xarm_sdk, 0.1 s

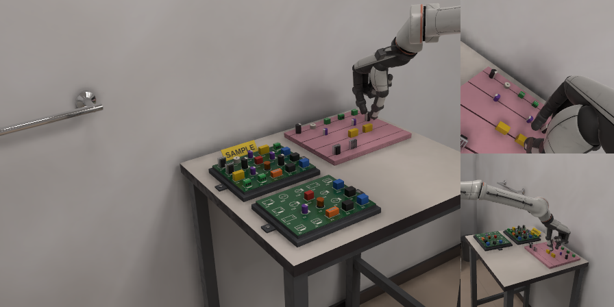R 836 -128 77, 5 2 -100, 100 2 5, 4, tips 22 48 177, 22 85 178, 9 62 106, -14 57 94, -31 55 85. Base. Camera -234 803 654, 81 -39 -44, -46 -88 -8
arm.set_servo_cartesian([835.9, -128.4, 76.7, 177.2, -0.8, 91.3])
arm.set_gripper_position(28)
arm.move_thumb(21.6, 47.9, 176.8)
arm.move_index(22.1, 85.3, 178.0)
arm.move_middle(9.0, 62.0, 105.6)
arm.move_ring(-14.1, 57.0, 93.6)
arm.move_little(-30.6, 55.3, 84.5)
base.move(0.0, 0.0, 0.0)

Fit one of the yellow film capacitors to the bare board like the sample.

arm.set_servo_cartesian([836.0, -128.2, 74.8, 177.2, -0.3, 91.4])
arm.set_gripper_position(29)
arm.move_thumb(21.5, 47.5, 177.0)
arm.move_index(21.7, 85.2, 178.1)
arm.move_middle(9.0, 62.1, 105.7)
arm.move_ring(-14.2, 57.1, 92.8)
arm.move_little(-29.8, 55.4, 84.0)
